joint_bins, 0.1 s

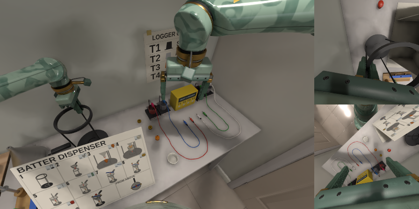R joints 116 26 -104 105 -99 98 -135, 404 -82 1258, 0 0 -100, 0 100 0, 110. L joints 77 55 -83 86 114 -101 -18, 488 354 1091, 0 -1 -100, -99 -16 0, 7. Torso joints 500. Base. Head 0 47. Camera 105 0 1537, 68 0 -73, -1 -100 0

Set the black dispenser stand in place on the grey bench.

128 128 128 128 128 128 128 255 129 127 127 126 128 129 141 0 128 128 128 128 128 128
